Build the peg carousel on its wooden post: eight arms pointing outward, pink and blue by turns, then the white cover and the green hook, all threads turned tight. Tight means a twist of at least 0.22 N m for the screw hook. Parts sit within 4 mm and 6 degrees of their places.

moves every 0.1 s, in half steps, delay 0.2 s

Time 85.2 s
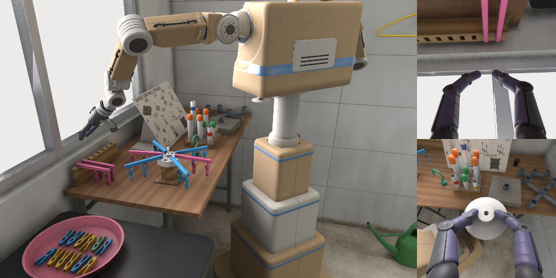C522 R567601643426565518523500597026t500478646i500521647e679554635 L377611538435574518473500404019t500518646i500482647e448513497

hold
hold
hold
hold
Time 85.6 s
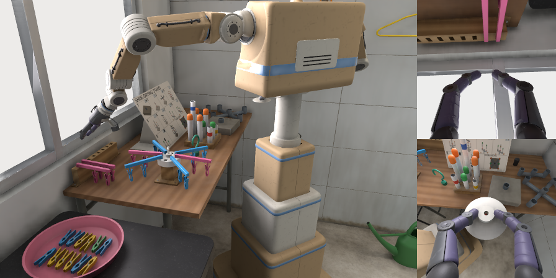C522 R568601642426565518523500597026t500478646i500521647e678554635 L378610538434573518473500404019t500518646i500482647e447514497

hold
hold
hold
L501514498
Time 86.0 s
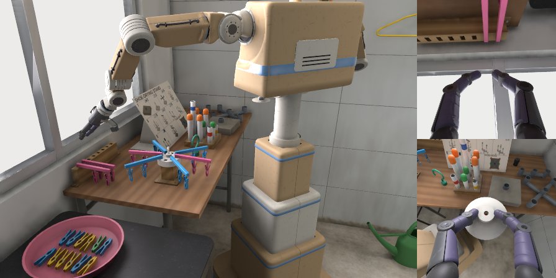C522 R568601643426565518523500597026t500478646i500521647e678554635 L378611538435573518473500404019t500518646i500482647e448514497

L501536498
L501558498
L501568498
L503560499500500500500
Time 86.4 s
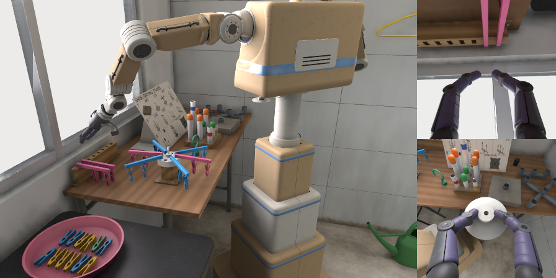C522 R568601643426565518523500597026t500478646i500521647e678554635 L378616538435573518473500404019t500518646i500482647e448518498

L503540499
L503518499
L503504499
hold
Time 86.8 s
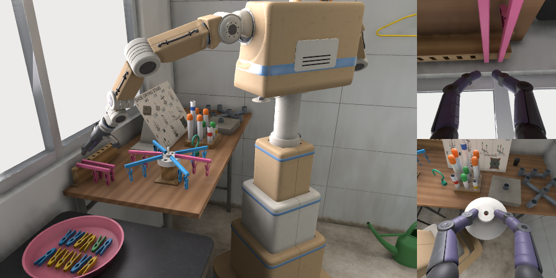C522 R568601643426565518523500597026t500478646i500521647e678554635 L377628538435574518473500404019t500518646i500482647e449531500

hold
hold
L503512499
L500528500
L502536501
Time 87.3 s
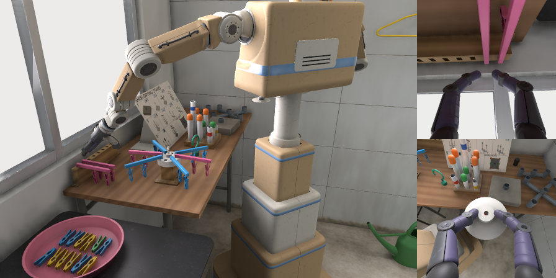C522 R568601643426565518523500597026t500478646i500521647e678554635 L377628538435574518473500404019t500518646i500482647e450532500

L502534501
L503528499
L503518499t500495500i500505500
L504508500
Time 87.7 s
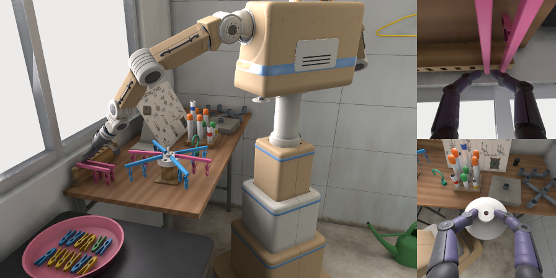C522 R568601643426565518523500597026t500478646i500521647e678554635 L377636538435574518473500404019t500518646i500482647e452540503

Lt500495500i500505500
L503496499t500501500i500505500
L503496499500502500500t500501500i500505500
Lt500499500i500501500
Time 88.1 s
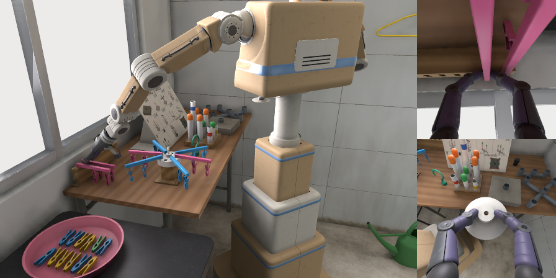C522 R568601643426565518523500597026t500478646i500521647e678554635 L377639538435574518473500404011t500514646i500486647e453543504

Lt500485494i500518491
Lt500472485i500534478
L503492499t500466478i500544465
L503476499
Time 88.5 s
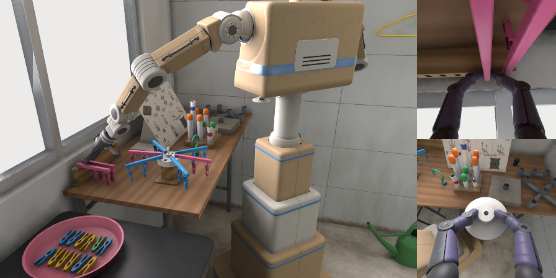C522 R568601643426565518523500597026t500478646i500521647e678554635 L377639538435574519472500404008t500513646i500489647e453543504

L504454500i500544465
L504426500t500469480
L505400498
L508382497500504500500
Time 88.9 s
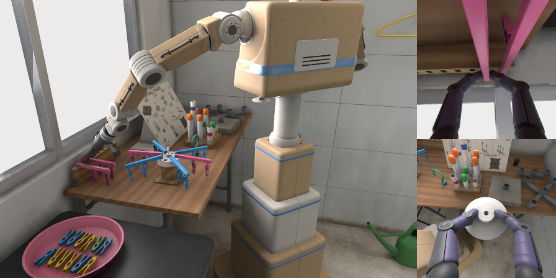C522 R568601643426565518523500597026t500478646i500521647e678554635 L377635538435574519472500404004t500511645i500489646e451539502

L517374496500510500500
L543398490501526498500
L571428482499542497500
L600462475497558497500
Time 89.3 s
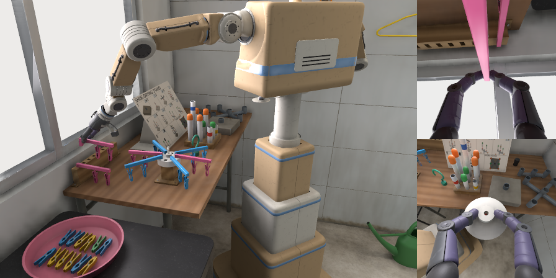C522 R568601643426565518523500597026t500478646i500521647e678554635 L379612537435573521469500405004t500511645i500490646e448515497

L618484472498570495500
L628494470499578497500
L628496470499580497500
L630496471499580497500
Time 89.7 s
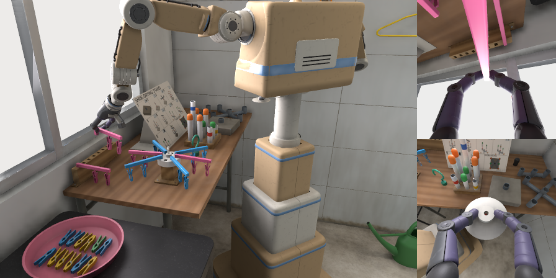C522 R568601643426565518523500597026t500478646i500521647e678554635 L398603534449576542436499423004t500511645i500490646e449496498

L632496472499580497500
L634498472498582499500
L628500474496578498500
L617514476496570498500
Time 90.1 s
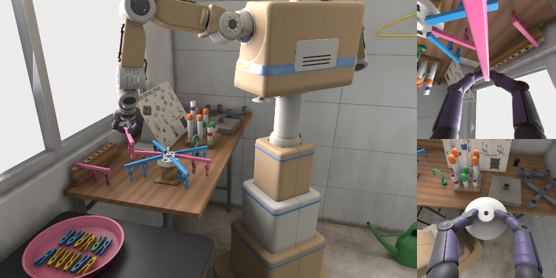C522 R568601642426565518523500597026t500478646i500521647e678554635 L425603528480577561405500469004t500511645i500490646e449496498

L597532481499558497500
L569564486500540496500
L541584489498522495500
L522576494
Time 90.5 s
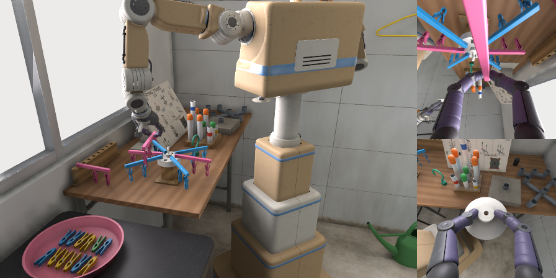C522 R568601643426565518523500597026t500478646i500521647e677554635 L450606524511579561402500518004t500511645i500490646e448499499

L510550498
L503524499498498499500
L503508499
hold
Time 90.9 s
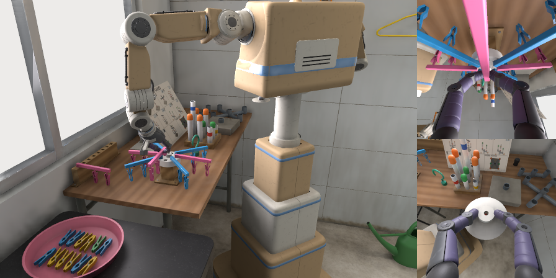C522 R568601642426565518523500597026t500478646i500521647e677554635 L455622522519578559404502528004t500511645i500490646e449512494

hold
hold
L503500499500502500500
L501504498500504500500
L501506498497504501500
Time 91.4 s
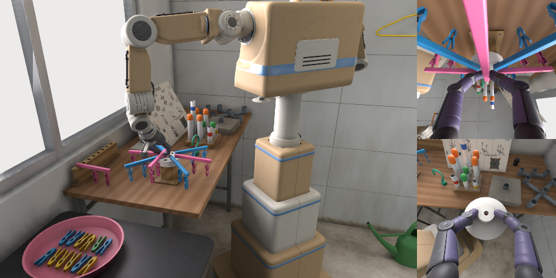C522 R568601643426565518523500597026t500478646i500521647e678554635 L455623522519579559404503527004t500511645i500490646e449513494

L502508496
L503506499
L503508499
L503508499
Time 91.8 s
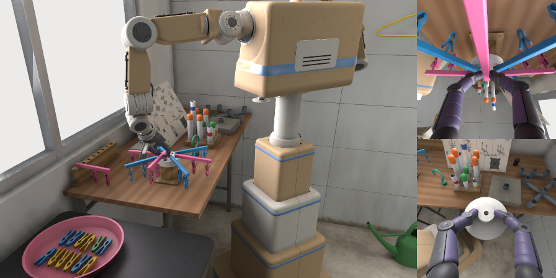C522 R568601643426565518523500597026t500478646i500521647e677554635 L455625522520579558404503529004t500511645i500490646e449514493

L503506499
L503506499
L503508499
L503506499
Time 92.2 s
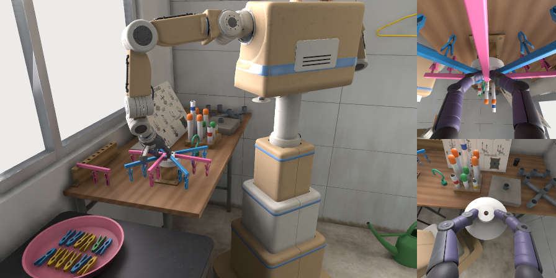C522 R568601643426565518523500597026t500478646i500521647e678554635 L455627522520579557404503529004t500511645i500490646e450516493

hold
hold
Lt500469481i500545464
hold
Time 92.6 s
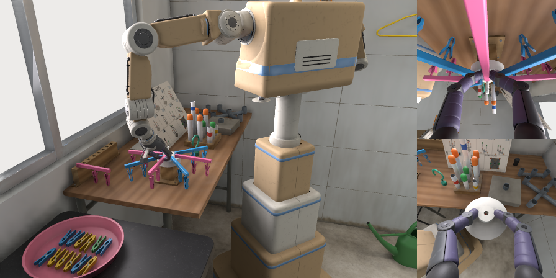C522 R568601643426565518523500597026t500478646i500521647e677554635 L455629522520579557404503529004t500511645i500490646e450517492

L503500499
L503506499
L503510499t500482491i500529484
L503510499t500498499i500503499
L503506499t500502500i500498500
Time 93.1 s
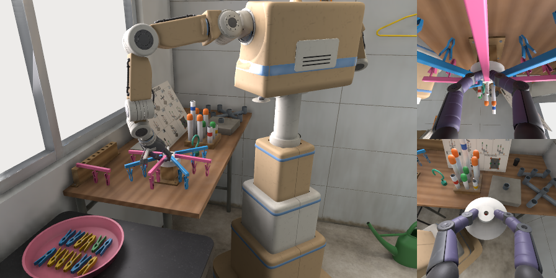C522 R568601643426565518523500597026t500478646i500521647e677554635 L455630522520579557404503529005t500511645i500490646e450518492

L503502499t500504500i500496500
Lt500504500i500497500
hold
L503488499502500501500t500501500i500497500
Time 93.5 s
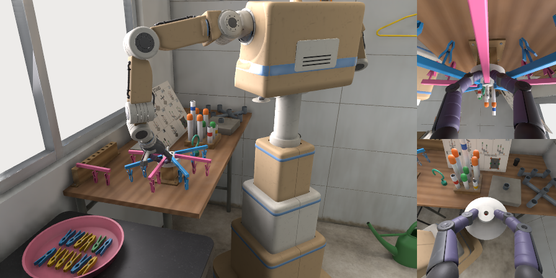C522 R568601642426565518523500597026t500478646i500521647e677554635 L455632522520579557404503529012t500515645i500486646e451520492

L503466499502502501500t500501500i500497500
L496440498501500503500t500501501
L487416501501496503500t500502501
L469414502503484503500
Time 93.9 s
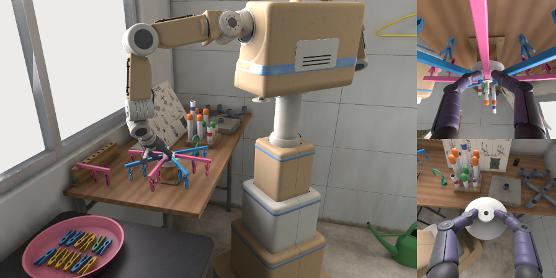C522 R568601642426565518523500597026t500478646i500521647e677554635 L455627522520579558404503530017t500517645i500483646e450518492

L443430506503468503500
L419458507504452502500
L398480509504438500500
L384492511504430502500
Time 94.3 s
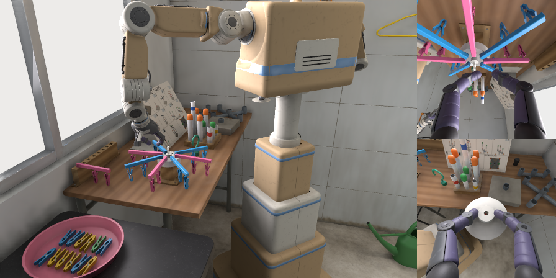C522 R568601643426565518523500597026t500478646i500521647e678554635 L445612523508579561401500513019t500518646i500482646e448504497

L375496512504424502500
L376498514503422503500
L379498513503424503500
L376496514503424503500
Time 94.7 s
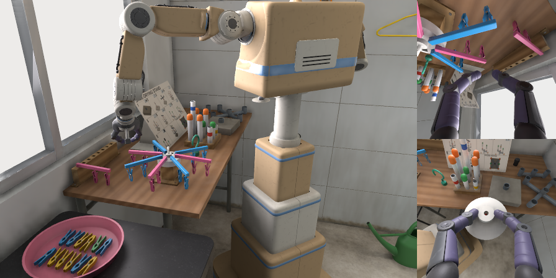C522 R568601642426565518523500597026t500478646i500521647e677554635 L419611525477578559407501463019t500518646i500482646e448504496

L376496514501424503500
L383502513500426504500
L397514512500436504500
L417534510499448502500
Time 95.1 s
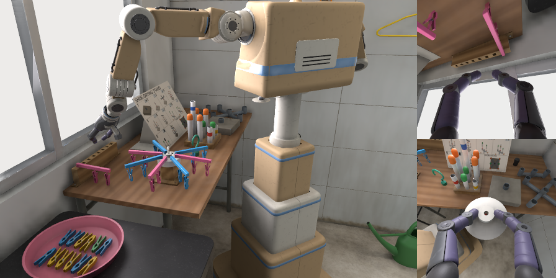C522 R568601643426565518523500597026t500478646i500521647e678554635 L392611528449576540440501420019t500518646i500482646e448505496

L444560504499462502500
L469570502499476502500
L489558500
L502538501498496499500
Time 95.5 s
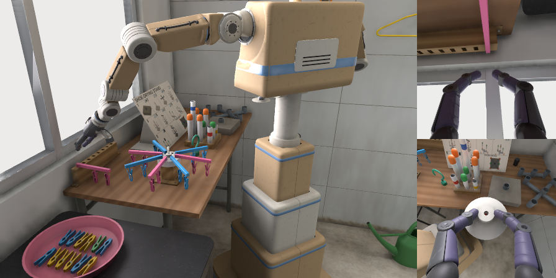C522 R568601643426565518523500597026t500478646i500521647e678554635 L376621530437575521469501405019t500518646i500482646e448519497

L504516500
hold
hold
L503498499
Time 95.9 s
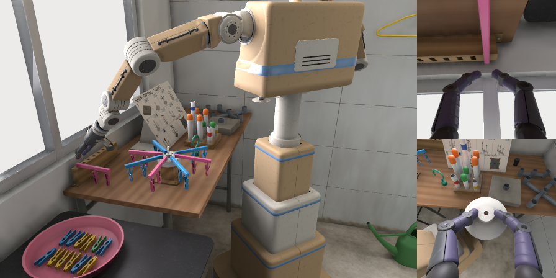C522 R568601643426565518523500597026t500478646i500521647e678554635 L374628530437576518472500404019t500518646i500482646e449530499

hold
hold
L505512498
L505528498501498503500
L503536497
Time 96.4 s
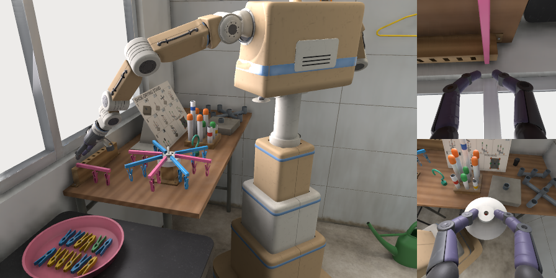C522 R568601643426565518523500597026t500478646i500521647e678554635 L374628530437576518472500404019t500518646i500482646e450531499

L503534497
L503526499
L503518499t500495500i500505500
L503510499
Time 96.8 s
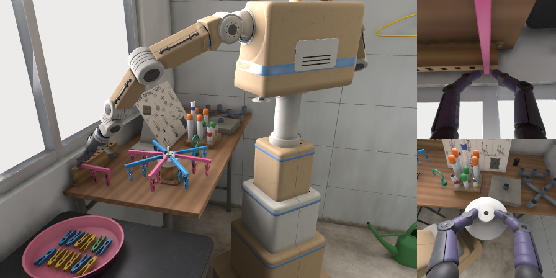C522 R568601643426565518523500597026t500478646i500521647e678554635 L375636529436575518473501404019t500518646i500482646e452539501

Lt500495500
Lt500495500i500505500
Lt500499500i500505500
Lt500498499i500501499
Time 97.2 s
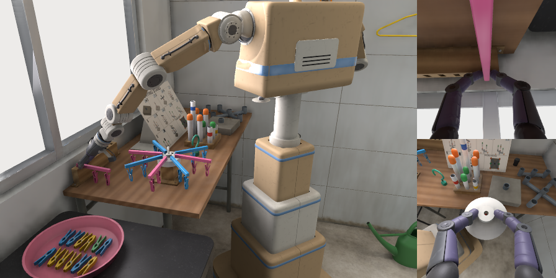C522 R568601643426565518523500597026t500478646i500521647e678554635 L375639530436575518473501404011t500514646i500486646e453542503

Lt500486493i500519490
L503496499t500473485i500535477
L504492500t500466478i500545466
L504476500t500468479
L504454500
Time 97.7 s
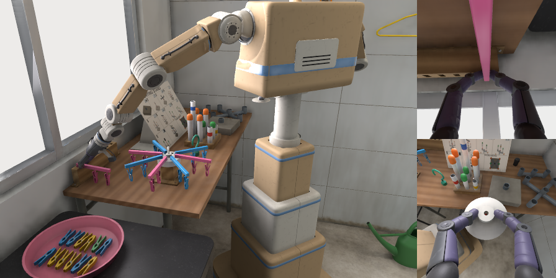C522 R568601643426565518523500597026t500478646i500521647e678554635 L375639530436575518473500404006t500511645i500489646e453542503

L504426500
L503404497
L505384493500496500500
L511378485500488500500
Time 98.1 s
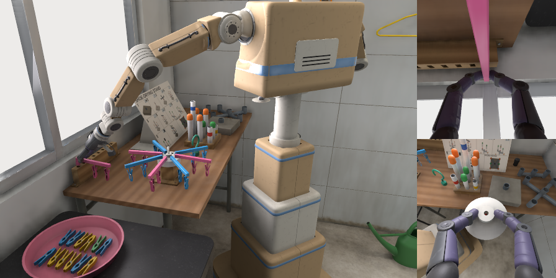C522 R568601643426565518523500597026t500478646i500521647e678554635 L375631529436575518473500404005t500510645i500489645e450533499

L526396465501472498500
L543424440499456497500e507410494
L559458419500438496500
L569482401502424496500
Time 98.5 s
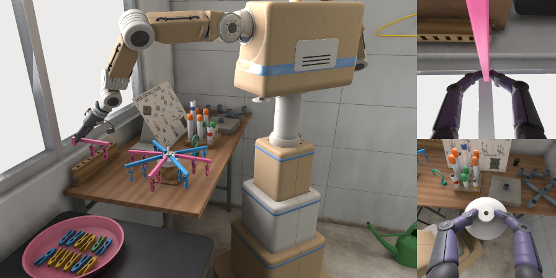C522 R568601643426565518523500597026t500478646i500521647e678554635 L377608526435575512483500401004t500510645i500489645e448508497

L568494397502418496500
L566494402499422497500
L553496423499438497500
L538496442498454499500
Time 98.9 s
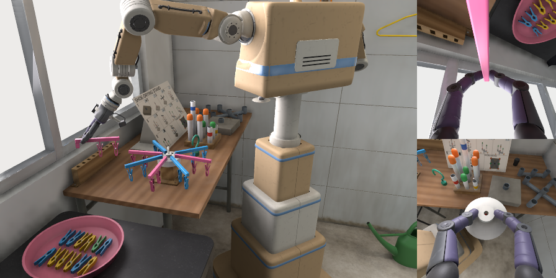C522 R568601642426565518523500597026t500478646i500521647e678554635 L390603506439577480532501405004t500510645i500489645e449500496

L522496468498474499500
hold
L503498497
L503498497500498500500
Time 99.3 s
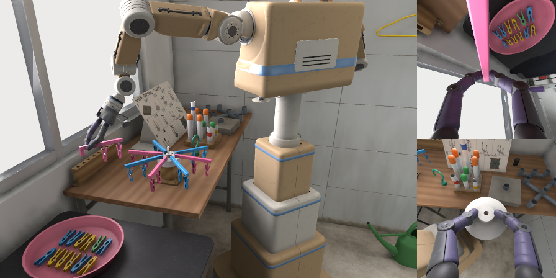C522 R568601643426565518523500597026t500478646i500521647e678554635 L399603494450577461562500421004t500510645i500489645e449501496

hold
L503496499
hold
B501494496
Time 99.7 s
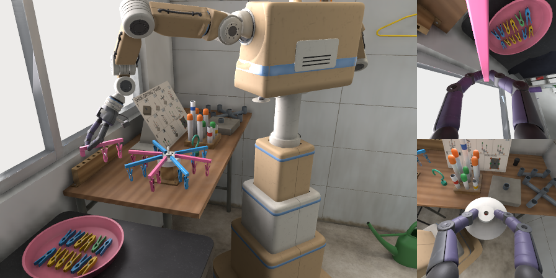C522 R568601643426565518523500597026t500478646i500521647e678554635 L399603493451577460563500422004t500510645i500489645e449502496

B503483488
B505471480
B507461473
B509450466
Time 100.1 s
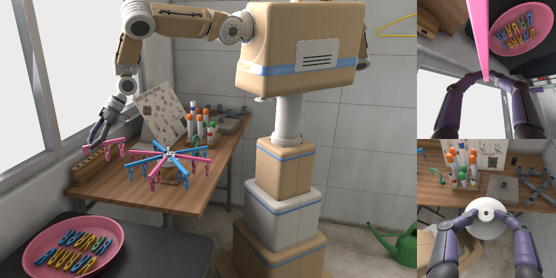C522 R573601645427565519525500597026t500478646i500521647e682554635 L400604500450577461561500421004t500510645i500489645e451502499

B510442461
B510438457
B510434454
B510434454
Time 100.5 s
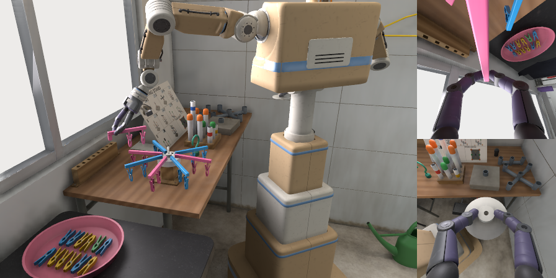C522 R601601659429565527535500594026t500478646i500521647e705554637 L415603532446577466553500415004t500510645i500489645e462501523

B511436456
B510442460
B509446463
B507456470
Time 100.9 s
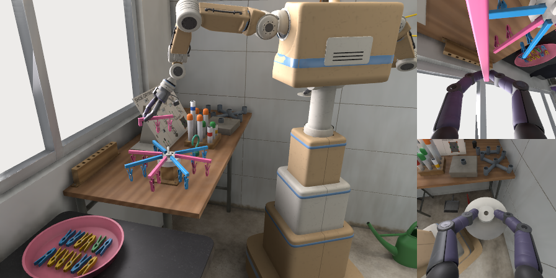C522 R637601670433565536547500588026t500478646i500521647e737554635 L436603569442577474541500409004t500510645i500489645e482502554

B506466476
B504478484
B502490493
hold
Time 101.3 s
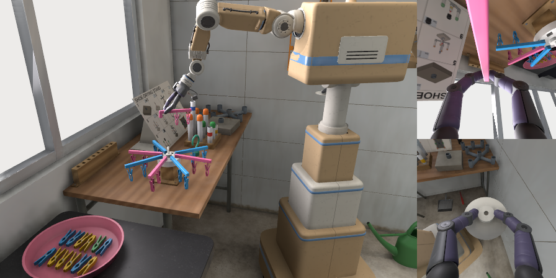C522 R662601675436565541554500584026t500478646i500521647e760554632 L453602591440577479533500406004t500510645i500489645e499502575

hold
hold
hold
hold
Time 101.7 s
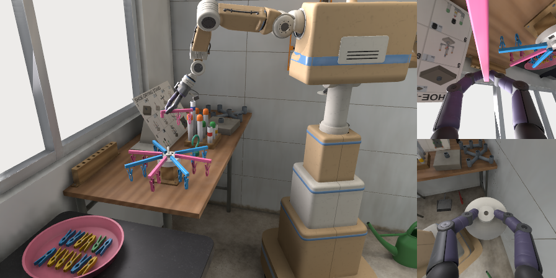C522 R662601675436565542555500584026t500478646i500521647e763554631 L453603592440577479533500405004t500510645i500489645e501502578

hold
hold
hold
hold
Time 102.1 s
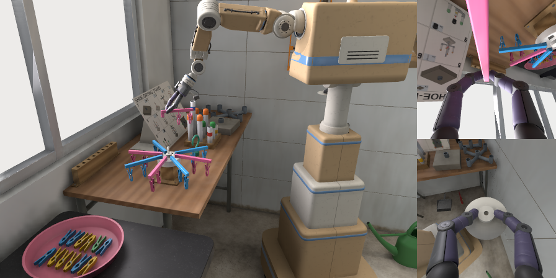C522 R663601676436565542555500584026t500478646i500521647e763554631 L453603593440577479533500405004t500510645i500489645e501502578

hold
L507496479500488500500
L513496455501472498500
L518496427503452499500
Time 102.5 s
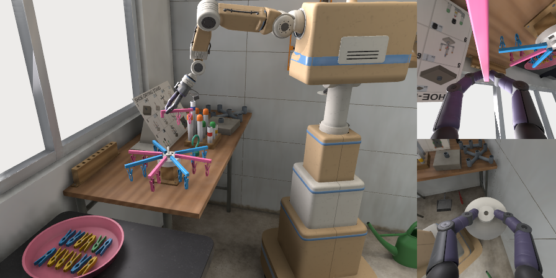C522 R662601676436565542555500584026t500478646i500521647e763554631 L453603592440577479533500406004t500510645i500489645e501502578

L524496404503436499500
L526496389503428499500
L527498385503426497500
L525512391503428497500
